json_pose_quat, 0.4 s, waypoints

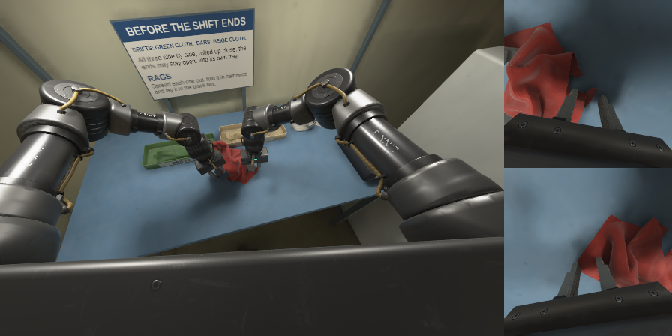R 536 -34 14, 0 0 -100, -9 100 0, 30. L 518 129 17, 7 -16 -98, -38 91 -17, 39. Base. Head -3 57. Camera 118 -4 672, 54 -3 -84, -5 -100 0
{"right": {"position": [0.536, -0.034, 0.014], "rotation": [0.001, -0.046, 0.999, -0.002], "gripper": 0.030}, "left": {"position": [0.518, 0.129, 0.017], "rotation": [0.017, -0.197, 0.977, -0.085], "gripper": 0.039}, "base": [0.000, 0.000, 0.000], "head": [-0.051, 1.001]}

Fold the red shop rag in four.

{"right": {"position": [0.536, -0.034, 0.010], "rotation": [0.003, -0.051, 0.999, -0.001], "gripper": 0.019}, "left": {"position": [0.520, 0.129, 0.015], "rotation": [0.016, -0.197, 0.976, -0.086], "gripper": 0.027}}
